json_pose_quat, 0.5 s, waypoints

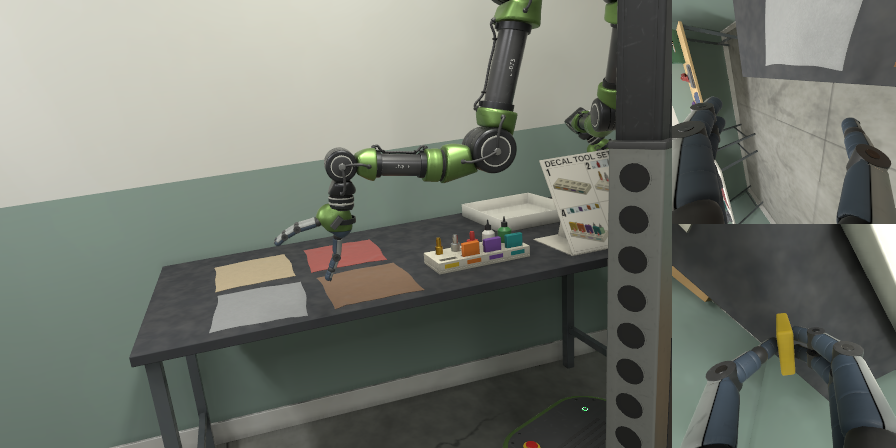R 364 -573 911, 0 0 -100, 84 54 0, 10, tips 0 -12 145, 12 14 147, -12 14 147. L 337 695 971, 34 62 -70, -33 -62 -71, 126, tips 0 75 145, 12 -74 147, -12 -74 147. Base. Camera -679 1208 1331, 83 -50 -25, -54 -84 -12
{"right": {"position": [0.364, -0.573, 0.911], "rotation": [0.000, 0.477, 0.879, 0.000], "gripper": 0.010, "thumb": [0.000, -0.012, 0.145], "index": [0.012, 0.014, 0.147], "middle": [-0.012, 0.014, 0.147]}, "left": {"position": [0.337, 0.695, 0.971], "rotation": [0.372, -0.895, 0.226, -0.097], "gripper": 0.126, "thumb": [0.000, 0.075, 0.145], "index": [0.012, -0.074, 0.147], "middle": [-0.012, -0.074, 0.147]}, "base": [0.000, 0.000, 0.000]}

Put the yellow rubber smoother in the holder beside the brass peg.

{"right": {"position": [0.426, -0.521, 0.979], "rotation": [0.001, 0.346, 0.938, 0.000], "gripper": 0.000, "thumb": [0.000, 0.003, 0.138], "index": [0.012, 0.002, 0.142], "middle": [-0.012, 0.001, 0.142]}, "left": {"rotation": [0.370, -0.896, 0.227, -0.095]}}
